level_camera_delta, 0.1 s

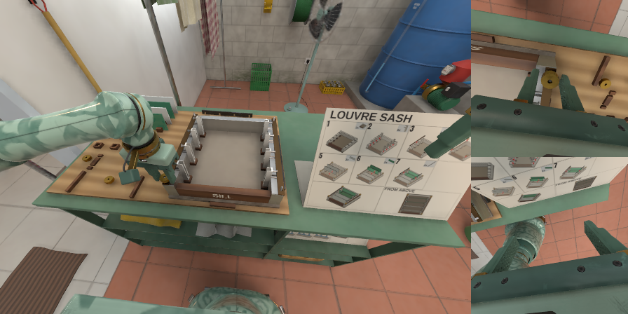R 388 188 168, 1 100 -1, 99 -1 -10, 110. L -201 378 242, 0 100 0, -99 0 17, 35. Base. Head 5 50. Camera 1246, 0 77 64, 100 0 0

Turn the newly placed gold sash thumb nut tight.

R500500500 L500500500500444500500 B500500500
